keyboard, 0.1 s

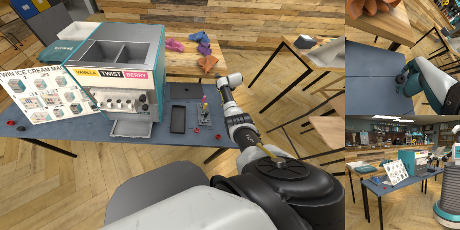R 405 619 615, 0 100 -1, 54 1 84, 24, tips 15 19 124, 15 74 125, 6 43 74, -10 40 66, -21 40 59. Base. Head -20 52. Camera 1364, 2 84 55, 100 -3 0

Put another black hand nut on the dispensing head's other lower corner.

> x6
